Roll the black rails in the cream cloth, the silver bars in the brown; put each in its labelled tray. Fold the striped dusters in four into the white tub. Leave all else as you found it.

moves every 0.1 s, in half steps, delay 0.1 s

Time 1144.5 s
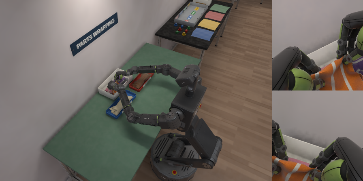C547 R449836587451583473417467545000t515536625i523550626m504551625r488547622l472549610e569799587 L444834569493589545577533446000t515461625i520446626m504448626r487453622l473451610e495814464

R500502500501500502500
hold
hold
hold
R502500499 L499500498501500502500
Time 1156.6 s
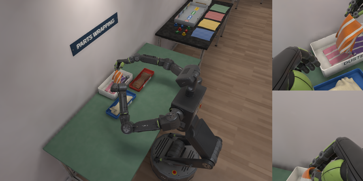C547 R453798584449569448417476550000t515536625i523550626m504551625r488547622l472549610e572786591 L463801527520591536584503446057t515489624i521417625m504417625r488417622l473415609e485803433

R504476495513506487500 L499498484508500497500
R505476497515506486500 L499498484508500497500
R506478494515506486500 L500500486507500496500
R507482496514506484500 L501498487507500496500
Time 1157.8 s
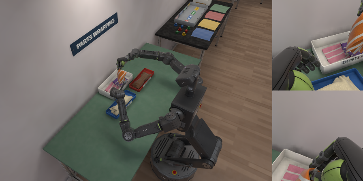C547 R462790579475594479416489552000t515536625i523550626m504551625r488547622l472549610e570764586 L463802518529583548585502447057t515489624i521417625m504417625r488417622l473415609e488808422

R540496473514502484500 L506498491502498496500
R537496477514502484500 L505498492502498496500
R536496478512502485500 L506498494505500497500
R533498477509502487500 L504500495505500497500
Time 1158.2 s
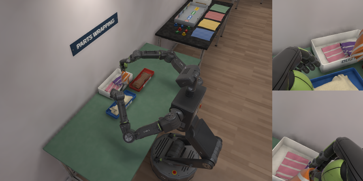C547 R469790574484598488415492553000t515536625i523550626m504551625r488547622l472549610e572759586 L463802516530581550585500448057t515489624i521417625m504417625r488417622l473415609e489809420

R531498478509500487500 L504500495503500498500
R532500480510500489500 L506500494503500498500
R534502479510500489500 L506500494503500498500
R534504479509500487500 L505498497503500498500
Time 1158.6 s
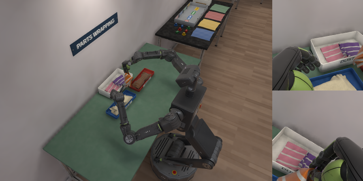C547 R476790569493600496415496553000t515536625i523550626m504551625r488547622l472549610e573756585 L464802515532579552585500448057t515489624i521417625m504417625r488417622l473415609e490810418

R533502477509500487500 L505498497503500498500
R531502478508500490500 L505502497503500498500
R532504480508500490500 L505502497503500498500
R534506479509500487500e499484491 L503500498503500498500
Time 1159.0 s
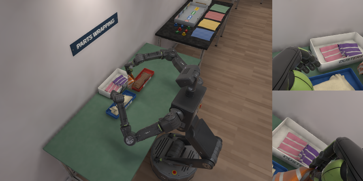C547 R483791565501600502415499553000t515536625i523550626m504551625r488547622l472549610e573753584 L464802514534577555585500448057t515489624i521417625m504417625r488417622l473415609e490811416

R532506480509500487500e498482489 L503500498503500498500
R525504484506500491500 L503500498503500498500
R517504489504500495500 L504500500
R511500495502500496500
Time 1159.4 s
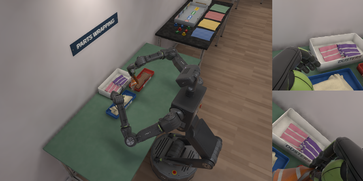C547 R490792561509599509415503553000t515536625i523550626m504551625r488547622l472549610e573750582 L465803514535575557585500448057t515489624i521417625m504417625r488417622l473415609e491812415

hold
hold
hold
R503498501
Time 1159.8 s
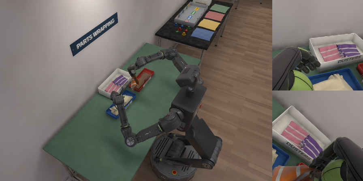C547 R491793560510599510415504553000t515536625i523550626m504551625r488547622l472549610e573750582 L465803514535575557585500448057t515489624i521417625m504417625r488417622l473415609e491813415

hold
hold
hold
hold
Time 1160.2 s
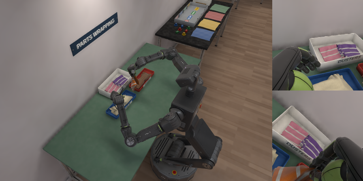C547 R491793560510599510415504553000t515536625i523550626m504551625r488547622l472549610e573750582 L465803514535575557585500448057t515489624i521417625m504417625r488417622l473415609e491813415

hold
hold
hold
hold
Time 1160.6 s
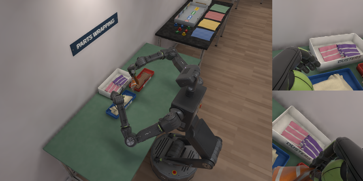C547 R491793560510599510415504553000t515536625i523550626m504551625r488547622l472549610e573750582 L465803514535575557585500448057t515489624i521417625m504417625r488417622l473415609e491813415

R503498501500504500500 L505496504
R504498500500508500500 L510494508503500501500
R504500500499514503500 L513492513
R504500500499518503500 L514492515
